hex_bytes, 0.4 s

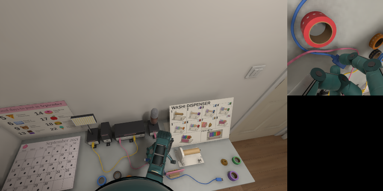R 40 868 284, -51 85 -16, -81 -53 -24, 22, tips 0 30 106, 15 8 152, -10 6 149. Base. Camera 913, 0 74 68, 100 0 0

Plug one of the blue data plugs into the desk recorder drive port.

6EE7C98167FF655A79F3E800800800800800800800800800800800800
